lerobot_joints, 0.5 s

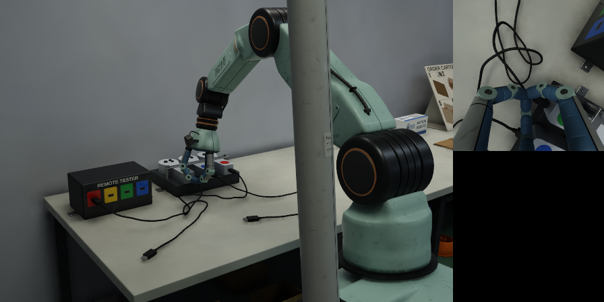R joints 6 43 75 17 62 -15, 558 4 51, -10 26 -96, 99 1 -10, 0, tips 0 -8 133, 6 0 134, -7 -1 133. Torso joints 258. Base. Camera -528 681 525, 78 -56 -29, -58 -82 1
{"j1.pos": 5.8, "j2.pos": 42.8, "j3.pos": 74.8, "j4.pos": 17.2, "j5.pos": 62.4, "j6.pos": -14.8, "grip.pos": 0, "thumb_x.pos": 0.0, "thumb_y.pos": -7.8, "thumb_z.pos": 132.6, "index_x.pos": 6.5, "index_y.pos": -0.3, "index_z.pos": 133.9, "middle_x.pos": -6.9, "middle_y.pos": -0.8, "middle_z.pos": 133.1, "t1.pos": 258.3, "forward.pos": 0.0, "left.pos": 0.0, "turn_left.pos": 0.0}

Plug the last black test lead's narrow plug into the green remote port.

{"j1.pos": 5.7, "j2.pos": 43.4, "j3.pos": 73.4, "j4.pos": 17.1, "j5.pos": 62.6, "j6.pos": -14.5, "grip.pos": 22, "thumb_x.pos": 0.0, "thumb_y.pos": 15.6, "thumb_z.pos": 109.5, "index_x.pos": -25.4, "index_y.pos": -14.5, "index_z.pos": 93.6, "middle_x.pos": 24.0, "middle_y.pos": -13.7, "middle_z.pos": 95.2, "t1.pos": 258.3, "forward.pos": 0.0, "left.pos": 0.0, "turn_left.pos": 0.0}
